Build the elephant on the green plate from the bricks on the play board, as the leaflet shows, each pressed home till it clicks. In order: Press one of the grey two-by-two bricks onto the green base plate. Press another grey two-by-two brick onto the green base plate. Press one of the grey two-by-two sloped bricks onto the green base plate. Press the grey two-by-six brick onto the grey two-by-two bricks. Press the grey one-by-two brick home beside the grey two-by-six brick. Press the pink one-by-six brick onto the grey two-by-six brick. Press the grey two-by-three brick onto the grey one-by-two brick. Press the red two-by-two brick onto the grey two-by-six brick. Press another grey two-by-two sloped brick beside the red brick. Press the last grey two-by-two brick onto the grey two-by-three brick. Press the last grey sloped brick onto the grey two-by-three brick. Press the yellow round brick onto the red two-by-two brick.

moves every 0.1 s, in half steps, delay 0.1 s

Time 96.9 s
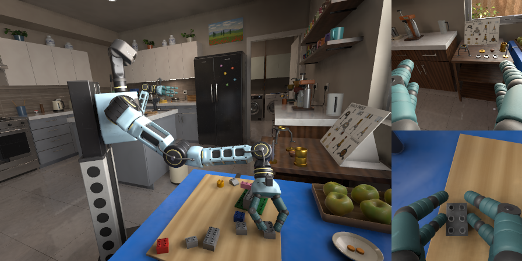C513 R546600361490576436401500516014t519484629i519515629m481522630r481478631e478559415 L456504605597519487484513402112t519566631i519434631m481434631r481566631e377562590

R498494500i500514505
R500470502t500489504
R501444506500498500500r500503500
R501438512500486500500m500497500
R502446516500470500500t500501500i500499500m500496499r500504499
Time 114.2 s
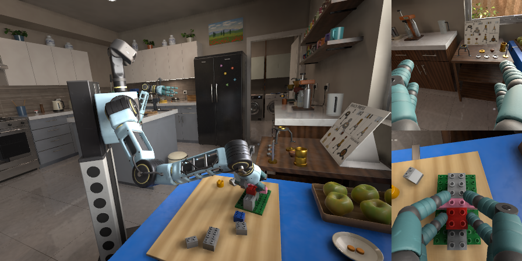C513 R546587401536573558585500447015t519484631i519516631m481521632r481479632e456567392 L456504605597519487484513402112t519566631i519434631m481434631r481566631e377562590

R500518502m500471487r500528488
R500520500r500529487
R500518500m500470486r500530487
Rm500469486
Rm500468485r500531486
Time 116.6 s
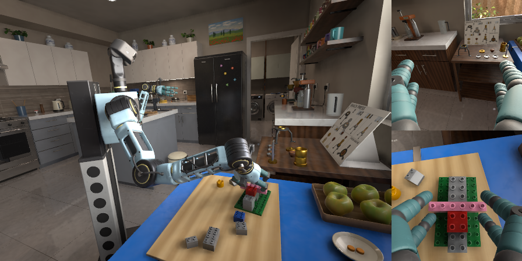C513 R546585401536573558585500447063t519460631i519540631m481540631r481461631e456567392 L456504605597519487484513402112t519566631i519434631m481434631r481566631e377562590

R487470546502462498500t500505500i500495500m500495500r500505500
R486488552502454500500t500503500i500495500m500495500r500505500
R484498556502450500500i500495500m500495500r500505500e526478495
R482506556502450500500i500495500m500495500r500505500e523472487
R482510556502450500500t500504499i500495500m500495499r500506499e522468481
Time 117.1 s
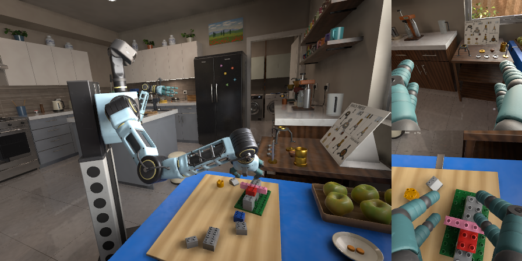C513 R543581411520573566596500472046t519470631i519533631m481532631r481468631e461564392 L456504605597519487484513402112t519566631i519434631m481434631r481566631e377562590

R482512556502450500500t500510498i500486498m500486497r500514497e526466485
R482514554502450500500t500499500i500499500m500499500r500501500e531466492
R484514554504450500500t500497501r500497501e534468502
R484514554504450500500e539468510
R484514554502450500500e542470517
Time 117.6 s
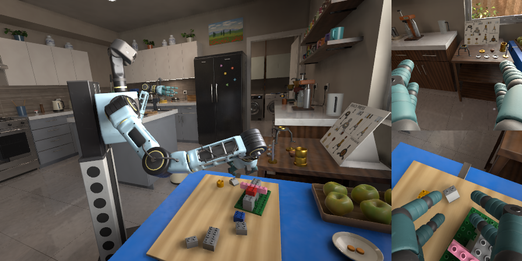C513 R539583423496572569600500506040t519472631i519528631m481527631r481473631e466558390 L456504605597519487484513402112t519566631i519434631m481434631r481566631e377562590

R484514554502450500500t500499500e543472525
R484518552502450500500e544474531
R483520548502452500500e542476535
R487522542500456500500e541478540
R488524534500464500500
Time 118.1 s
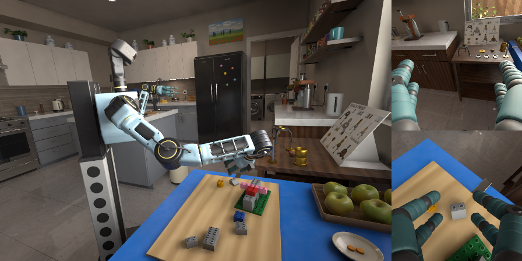C513 R536587433472571565592500540043t519470631i519529631m481529631r481471631e474553394 L456504605597519487484513402112t519566631i519434631m481434631r481566631e377562590

R493530525500474500500
R494530515500484500500
hold
R496510502
hold
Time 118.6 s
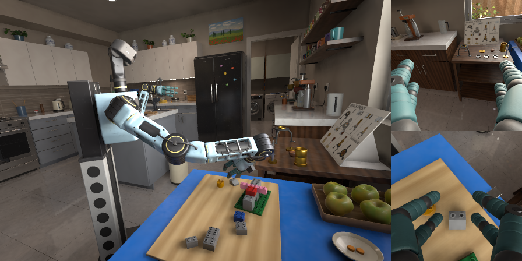C513 R535592437462570560585500553043t519470631i519529631m481529631r481471631e479551401 L456504605597519487484513402112t519566631i519434631m481434631r481566631e377562590

hold
hold
R500514500
R500528500t500505500i500496500m500495500r500506500
R500536498
R498536498t500505500i500496500
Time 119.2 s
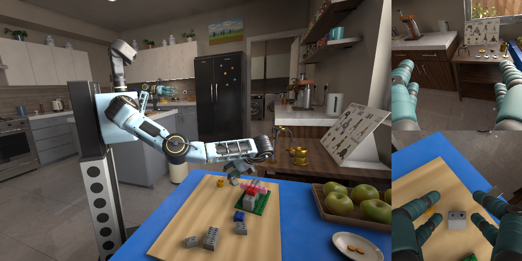C513 R535595438462571560585500553042t519471631i519529631m481528631r481471631e479551401 L456504605597519487484513402112t519566631i519434631m481434631r481566631e377562590

R498526500t500505500i500496500m500495500r500505500
Rt500505500i500496500m500496500
Rt500503500i500496500
Rt500502499m500497499r500505498
R498500498t500506497i500490497m500488496r500513495
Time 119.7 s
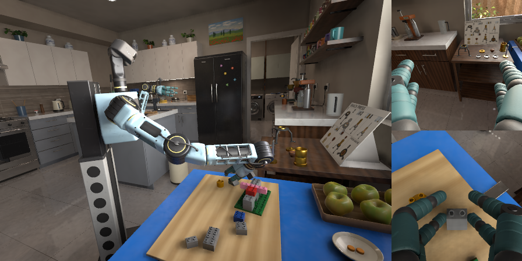C513 R535599438462571560585500553027t519479631i519522631m481523631r481477632e479551403 L456504605597519487484513402112t519566631i519434631m481434631r481566631e377562590

Rt500511496i500483494m500481493r500521492
Ri500484494m500480493
Ri500490496m500481493
R498494498t500491504i500511505m500499501r500500501
R500472498t500490504i500514506m500498501
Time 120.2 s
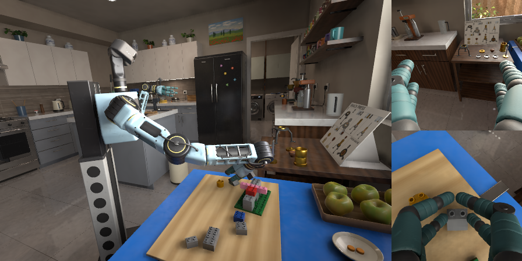C513 R535599437462571560585500553000t519490627i519506625m481522631r481479631e479552403 L456504605597519487484513402112t519566631i519434631m481434631r481566631e377562590

R499444494500502500500
R500428484500510500500
R501424472500522500500t500501500i500499500m500496499r500504499e478488446
R501436458500534500500t500501500i500499500m500495499r500505499e466490433
R502448447502542500500
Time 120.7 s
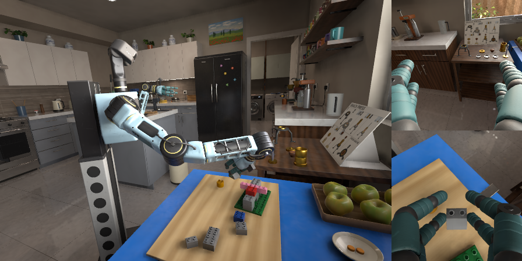C513 R535589435467571562588500547022t519481631i519519631m481522632r481477632e478551398 L456504605597519487484513402112t519566631i519434631m481434631r481566631e377562590

R501460441502546502500m500494499r500506499
R503468435502546502500i500501500
R504476433502548500500m500493498r500507498
R506480431502548500500t500501500i500499500m500495499r500505499
R506482431500548500500t500505499i500492498m500489497r500511497
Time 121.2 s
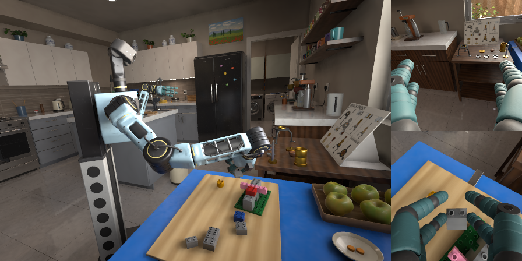C513 R537582423488571569599500517022t519481631i519519631m481522632r481478632e468550385 L456504605597519487484513402112t519566631i519434631m481434631r481566631e377562590

R504480431500548500500t500511496i500483494m500481493r500519493
R504480431500548500500t500516493i500476489m500472488r500528488
R504482431500548500500t500497501i500505501m500496499r500505499
R504482431500548500500m500496499
R506484431500548500500t500494503i500508504m500496499r500504499
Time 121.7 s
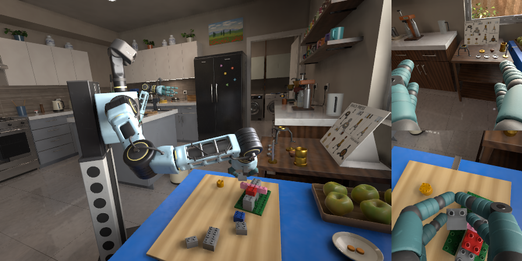C513 R539578409512571570599500483002t519489629i519507627m481522632r481478632e458548375 L456504605597519487484513402112t519566631i519434631m481434631r481566631e377562590

R506490431500548500500t500502500i500496500m500490497r500509497
R504498433500546500500t500510496i500484495m500481493r500519493
R504512443500542500500t500516493i500476488m500471487r500528487
R503526453500536498500t500496501i500508502m500494499r500506499
R501540470500526498500t500492503m500493499r500507499e471512495
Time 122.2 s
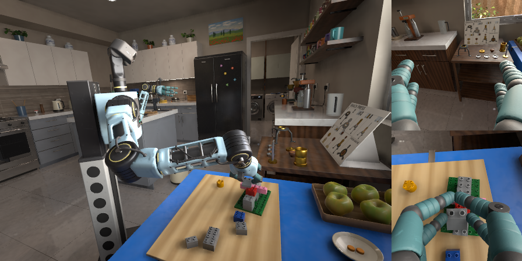C513 R541578396533571563588500453000t519492628i519503627m481521631r481479631e448547369 L456504605597519487484513402112t519566631i519434631m481434631r481566631e377562590

R500548484i500512504m500492499
R499538492m500490499r500510499
Rm500489498r500511498
Rm500488498r500512498
Rm500487497r500513497
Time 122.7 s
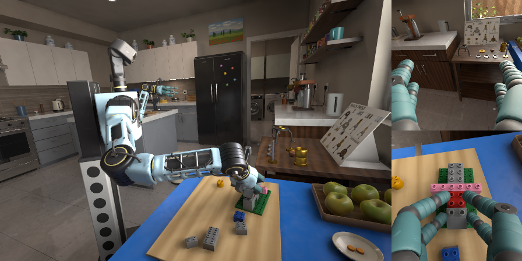C513 R541585393539570560584500446015t519484631i519515631m481522633r481478633e444550369 L456504605597519487484513402112t519566631i519434631m481434631r481566631e377562590

Rm500486496r500514496
Rm500485495r500515495
Rm500484495r500516495
R498502502m500484494r500517494
R498504502m500483493r500518494
R498506504m500482493r500519493
R498508502m500481493r500520493
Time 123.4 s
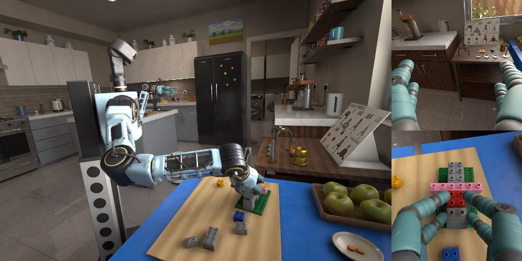C513 R541586393539571559584500446015t519484631i519515631m481521633r481479633e444550369 L456504605597519487484513402112t519566631i519434631m481434631r481566631e377562590

R498508502m500480492r500521492
R498508500m500479492
R498508500m500478491r500522491
R500510502m500477491r500523491
R500514502r500524490
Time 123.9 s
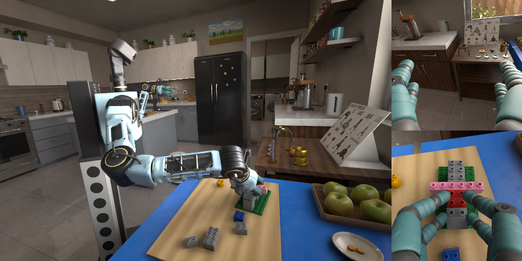C513 R541587393539570560584500446015t519484631i519515631m481521632r481479632e444551370 L456504605597519487484513402112t519566631i519434631m481434631r481566631e377562590

R500516502m500476490
R500520500m500475489r500525489
R500522500m500474489r500526489
Rm500473488
R500516500500500502500m500473488r500528488
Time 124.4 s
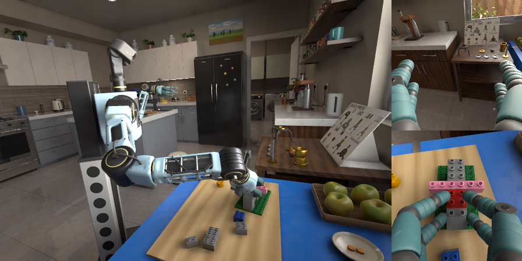C513 R541588394539570559584499446015t519484631i519515631m481521632r481479632e445551370 L456504605597518487484513402112t519566631i519434631m481434631r481566631e377562590

Rm500472488
R500516500m500471487r500529487
Rm500470487r500530487
Rm500469487
R500514500t500493500i500508500m500475489r500524489
R500508500t500481500i500520500m500488493r500512493
R500502500t500477500i500523500m500495495r500504495
R498500500t500483500i500518500m500499496r500501496
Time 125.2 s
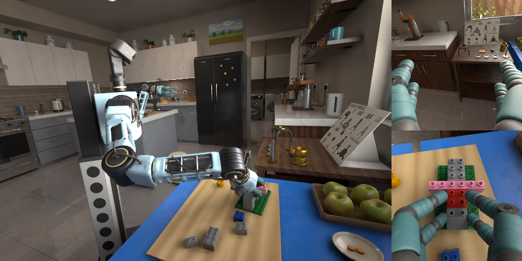C513 R542589394539571559584499446029t519477631i519522631m481521631r481479631e445551370 L456504605597518487484513402112t519566631i519434631m481434631r481566631e377562590

R498498498m500502498r500498498
Rm500505500r500495500
Rm500508501r500492501
R498496500m500512502r500488502
Rm500513502r500487502
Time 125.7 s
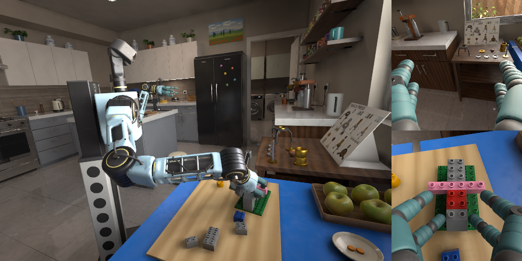C513 R542589394538571559584500446063t519460631i519539631m481526629r481474629e445551370 L456504605597519487484513402112t519566631i519434631m481434631r481566631e377562590

Rm500511502r500490502
Rr500493501
R496496498
R491480489500496500500
R485466476498492500500t500506500i500494500m500495500r500505500
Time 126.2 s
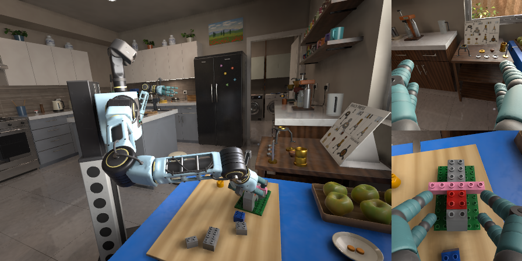C513 R542588394538571559584500446063t519460631i519540631m481539631r481461631e445551370 L456504605597519487484513402112t519566631i519434631m481434631r481566631e377562590

R474472453494480503500t500510500i500490500m500490500r500509500
R464490434491468505500t500504500i500494500m500494500r500506500
R457508420489460505500t500514498i500478496m500478496r500522496
R452520417489456505500t500504499i500494499m500494499r500506499
R453524421489458505500t500516496i500478494m500478494r500522494
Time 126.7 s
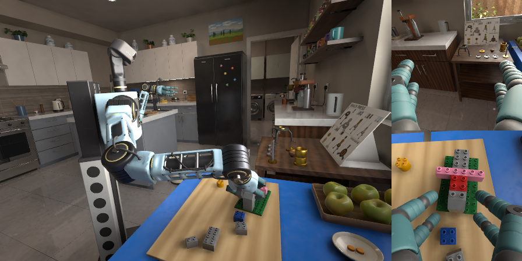C513 R537585384528574561591500459045t519469631i519530631m481530631r481470631e447546368 L456504605597519487484513402112t519566631i519434631m481434631r481566631e377562590

R456526429488462503500t500497501i500506501m500506501r500494501
R465530444490470503500i500508502r500493502
R473530459492478503500
R483524476494486503500
hold
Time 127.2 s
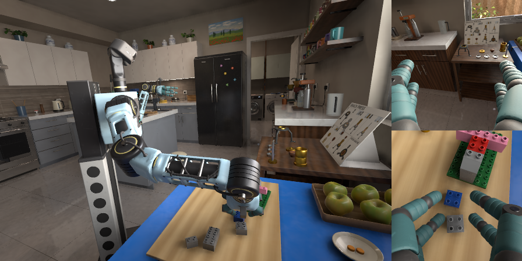C513 R529591371512578562598500482039t519472631i519527631m481527630r481473631e453543369 L456504605597519487484513402112t519566631i519434631m481434631r481566631e377562590

Ri500501500
hold
hold
R498514498
R498528498t500505500i500495500m500496500r500505500
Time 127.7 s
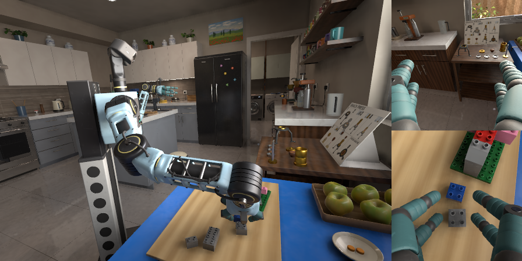C513 R528593369509579561599500485042t519471631i519529631m481529631r481471631e454543370 L456504605597519487484513402112t519566631i519434631m481434631r481566631e377562590

R498538498
R498536500t500505500i500495500m500496500r500505500
R498526500t500505500i500495500m500496500r500505500
Ri500495500m500496500r500504500
Rm500496500
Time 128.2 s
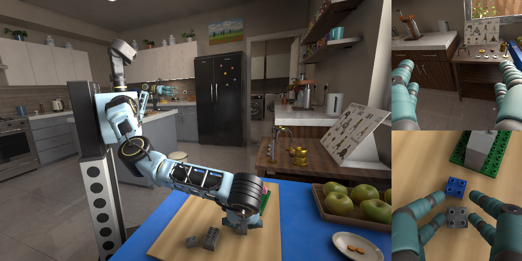C513 R528599369509579561599500485030t519478631i519523631m481524631r481477631e456545372 L456504605597519487484513402112t519566631i519434631m481434631r481566631e377562590

Rt500505498i500491497m500492498r500509497
Rt500511496i500483493m500482494r500519493
Rt500499500i500501500m500497500r500501500
Rt500496502
Rm500497501
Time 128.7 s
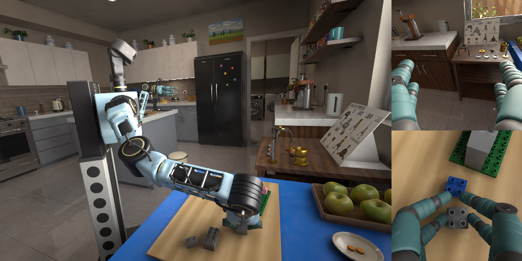C513 R528600369509579561599500485014t519484629i519513628m481523631r481479631e456545372 L456504605597519487484513402112t519566631i519434631m481434631r481566631e377562590

R500494500t500499501i500502502m500498500r500502500
R500470504t500505498i500492498m500491497r500509497
R505440511t500511496i500483494m500483494r500518494
R518418536500512500500t500514495i500479491m500478491r500523491
R536410564502522500500t500496502i500506502m500497500r500503500
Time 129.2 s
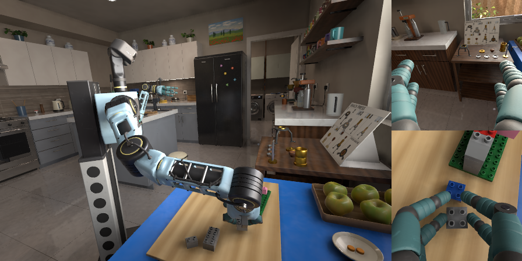C513 R529594370509579560599500484006t519487629i519509628m481521631r481479631e455544371 L456504605597519487484513402112t519566631i519434631m481434631r481566631e377562590

R551420595502532500500e474494485
R561430612502536498500t500494503i500509505m500498500
R566440621502540498500t500498501i500506502m500494499r500506499
R567448623504540498500m500493499r500507499
R564458617504538498500m500492499r500508499
